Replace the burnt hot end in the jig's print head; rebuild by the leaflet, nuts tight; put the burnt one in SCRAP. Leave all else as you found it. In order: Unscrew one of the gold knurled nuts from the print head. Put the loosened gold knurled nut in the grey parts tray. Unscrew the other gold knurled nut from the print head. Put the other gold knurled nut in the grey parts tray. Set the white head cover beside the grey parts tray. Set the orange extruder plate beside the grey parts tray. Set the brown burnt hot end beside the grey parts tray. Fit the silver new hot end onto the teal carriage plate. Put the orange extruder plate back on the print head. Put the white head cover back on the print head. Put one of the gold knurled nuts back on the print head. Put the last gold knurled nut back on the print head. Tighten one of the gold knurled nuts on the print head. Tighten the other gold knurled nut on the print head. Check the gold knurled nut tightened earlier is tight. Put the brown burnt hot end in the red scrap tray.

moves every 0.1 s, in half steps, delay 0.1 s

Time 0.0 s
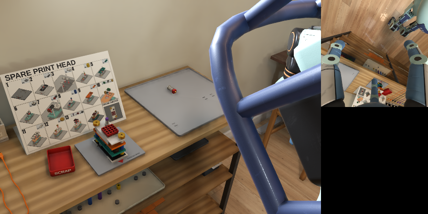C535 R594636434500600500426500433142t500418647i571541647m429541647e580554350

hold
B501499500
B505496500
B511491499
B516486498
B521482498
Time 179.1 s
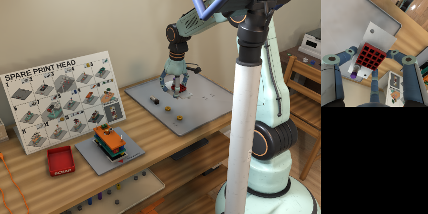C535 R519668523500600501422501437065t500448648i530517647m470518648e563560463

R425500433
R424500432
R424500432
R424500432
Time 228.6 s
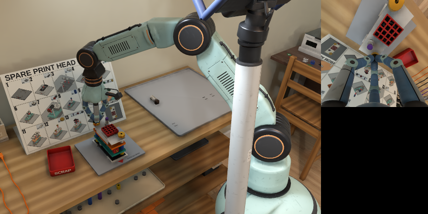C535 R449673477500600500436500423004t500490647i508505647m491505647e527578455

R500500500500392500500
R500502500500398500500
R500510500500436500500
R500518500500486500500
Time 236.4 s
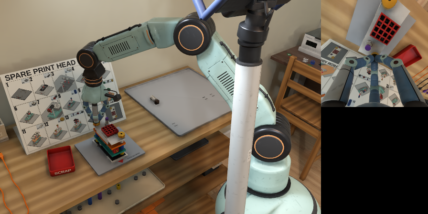C535 R449673477500600500429500430004t500490646i508505646m491505647e527578455

R500500500500388500500
R500502500500398500500
R500510500500438500500
R500518500500484500500
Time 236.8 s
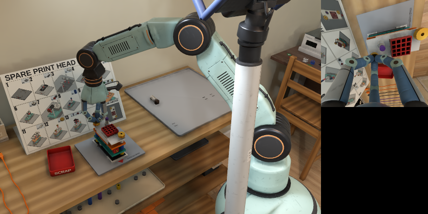C535 R449673477500600500501500400004t500490646i508505646m491505647e527578455

R500514500500542500500
R500514500500588500500
R500514500500608500500t500500501
R500512500500614500500i500500501
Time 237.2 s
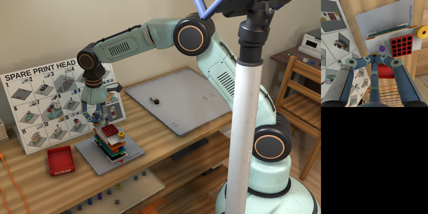C535 R449674477499600500479500402003t500490646i508505646m492505646e526578455

R500512500499614499500m499500501
R500514500499612499500i500500501
R500514500500614500500
R500514500500614500500t500499501
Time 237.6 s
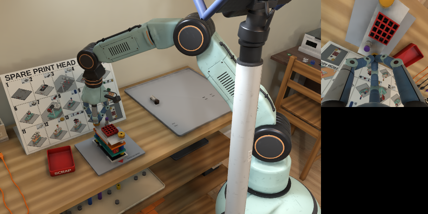C535 R449674477500600500413500450003t500491646i509505646m492505646e526578455

R499514501500614500500
R500514503500612500500m498500501
R500514503500612500500
R500514503499612499500
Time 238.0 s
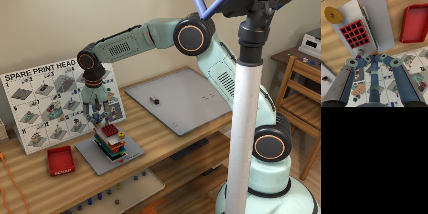C535 R449674477499600500405499531003t500491646i509504646m492505646e526578455

R499514501499614499500i499502501
R501514501501612499500t500498501
R501514501501614499500m498500501
R501512501500606500500i499503501
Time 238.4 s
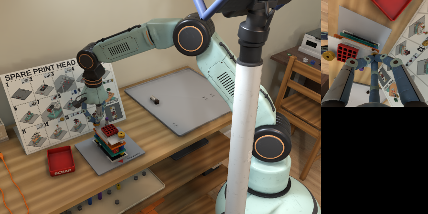C535 R449674477500600499450500586003t500491647i509504647m492505646e526578455

R501504501500568500500m498500501
R501496501501518499500
R501494501501460499500
R500496500500414500500m500501500
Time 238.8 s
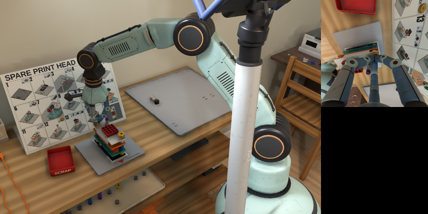C535 R449674477500600500506500600004t500489647i508506647m491504647e527578455

R500498500500394500500t500501499i500499499m501500499
R500500500500392500500
R500500500500390500500i501499499
R500500500499390499500
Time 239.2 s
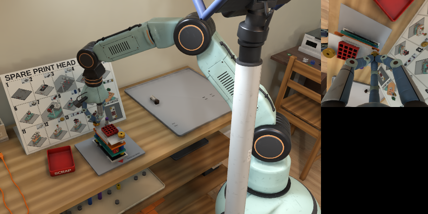C535 R449673477500600500438500578004t500490647i508506647m491505647e527578455

R500500500499388499500
R500502500500390500500
R500500500500390500500
R500500500500388500500
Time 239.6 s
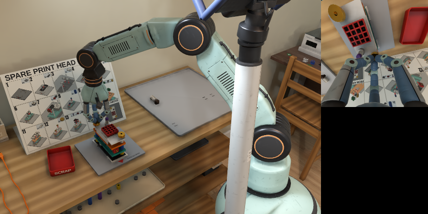C535 R449674477500600500400500507004t500490646i509505646m491504646e527578455

R500500500500390500500
R500500500500390500500
R500500500500392500500
R500502500500390500500
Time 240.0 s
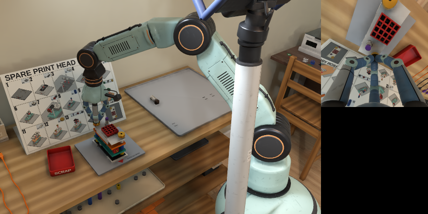C535 R449673477500600500422500437004t500490646i509505646m491504646e527578455

R500500500500390500500
R500502500500398500500
R500510500500438500500
R500518500501486499500
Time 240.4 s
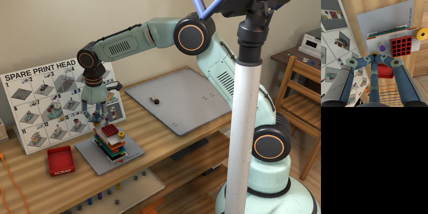C535 R449674477500600500502500400004t500490646i509505646m491504646e527578455

R500514500501544499500
R500514500500588500500
R500514500500608500500
R500512500500614500500t500499501
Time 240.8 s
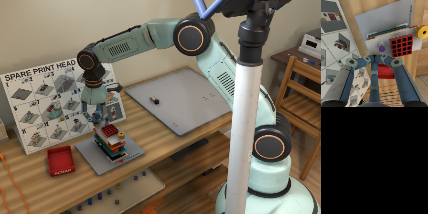C535 R449675477500600500479500402003t500491646i509505646m492505646e526578455

R500512500499610499500i499499501m499500501
R499512501499612499500
R499512501500614500500
R499514501500612500500t500499501i499500501m499500501
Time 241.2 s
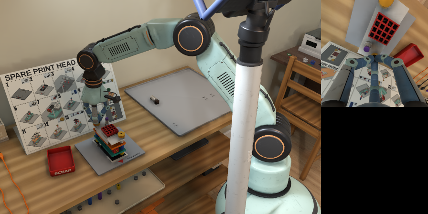C535 R449675477500600500413500451003t500491646i509505646m492505646e526579455

R500514503500610500500
R500514503500612500500
R501514501501614499500t500499501m498501501
R501514501501612499500i498501501
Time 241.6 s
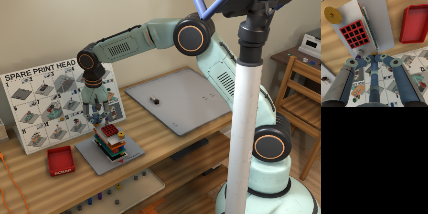C535 R449674477499600500405500531003t500490647i509504647m492504647e526578455

R501514501500614500500
R503514503500612500500
R503514503500614497500i498502500
R501514501500606497500
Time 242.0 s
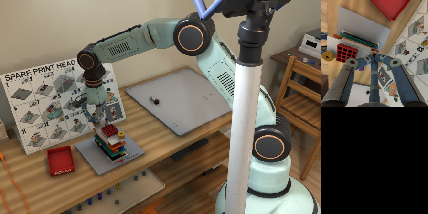C535 R449674477499600500459500591003t500490647i509503647m491505647e527578455

R501514501501566499500i498503500
R501514501500526500500
Ri498503500
Ri498503500
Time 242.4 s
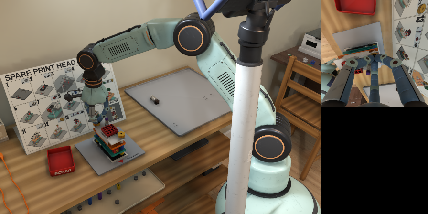C535 R449674477499600500508500600003t500490647i509504647m491505647e526578455

R501512501
R501504501i500502500
R501496501501494499500
R501494501501454499500t500499500i501500500
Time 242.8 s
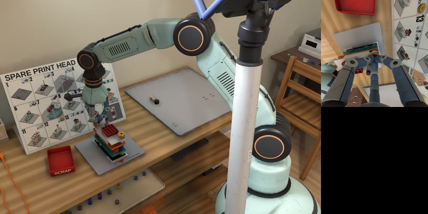C535 R449674477499600500508501600003t500490647i507506647m491505647e527578455

R500496500500412500500i501499500m500499500
R500498500500396500500t500500499i501498500
R500500500500390500500
R500500500499390499500t500501500
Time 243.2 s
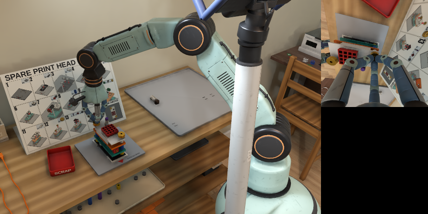C535 R449674477500600500455500589004t500489647i508506647m491505647e527578455

R500500500499390499500m501500499
R500500500500392500500
R500500500500392500500
R500500500500390500500
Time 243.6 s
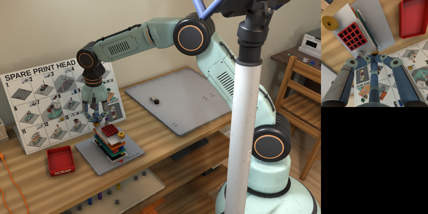C535 R449674477500600500404500527003t500490647i508505647m492504646e527578455

R500502500500392500500
R500500500500390500500
R500500500500390500500
R500500500500390500500
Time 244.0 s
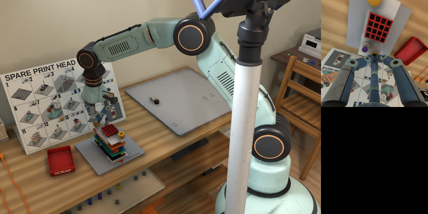C535 R449674477500600500416500446003t500490647i508505647m492504646e527578455

R500500500500390500500
R500500500500392500500
R500502500500398500500
R500510500500436500500
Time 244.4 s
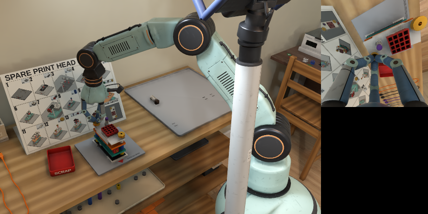C535 R449674477500600500483500401003t500490647i508505647m492504646e527578455

R500518500500484500500
R500514500500542500500
R500514500500588500500
R500514500500610500500t500499500
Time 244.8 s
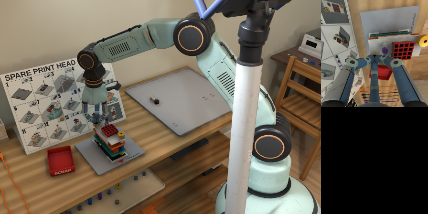C535 R449675478499600500498500400003t500491646i508505646m492505646e526578455

R501514499499614499500
R501512499499614499500t500498501
R500512500499614499500i500502501m499500501
R500512500500614500500t500498501i500503501
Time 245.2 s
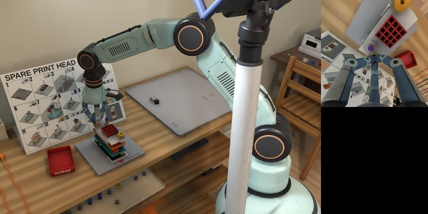C535 R449675477499600500426499433002t500491646i508503646m493505646e526578455

R499512499500612500500t500497501i500504501
R499512499500612500500m498500501
R500512500499606499500i500504501
R501514499499566499500t500498502i500505502m497499502
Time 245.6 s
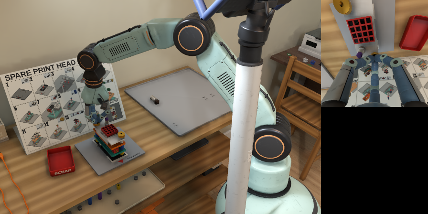C535 R449675478499600500401499511002t500491646i508503646m493506646e526578455

R501516499499532499500m496499502
R501518499500552500500t500497502m496498502
R500518500500590500500t500497502i500505502m495498502
R499518499499610499500m495497502
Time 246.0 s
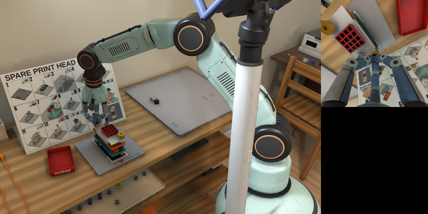C535 R449675478499600500410500544002t500491646i508503646m494506646e526578455

R499518499499612499500i501506502m494497502
R501518499499612499500t500496502
R501518499500604500500m493496502
R499518499501566499500i501507502
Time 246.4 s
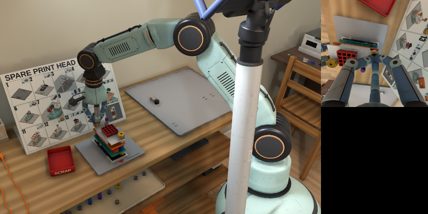C535 R449675478499600500479500598002t500491646i508504646m493506646e526578455

R499516499
R500500500499506499500t500495502
R501484499m493497501
R500482500t500497501i502504501m495499501
